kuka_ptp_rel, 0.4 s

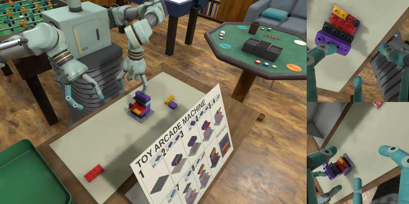R joints 114 63 -90 131 -127 95 29, 476 -256 186, 57 12 -82, -80 -17 -58, 87, tips 0 -52 147, 45 25 146, -44 25 147. L joints 111 1 -100 73 -96 108 -84, 489 -60 141, -10 -1 -99, -46 -88 5, 88, tips 0 52 147, 44 -26 147, -45 -26 147. Torso joints 244. Base. Camera 957 -500 656, -45 56 -69, 75 66 5

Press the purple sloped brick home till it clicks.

R: PTP_REL {A1 -0.23, A2 -0.07, A3 -0.10, A4 -0.48, A5 0.04, A6 -0.26, A7 -0.27}
R: GRIP(86.9)
L: PTP_REL {A1 -2.34, A2 0.18, A3 -0.46, A4 1.66, A5 -0.73, A6 -2.11, A7 2.11}
L: GRIP(88.2)
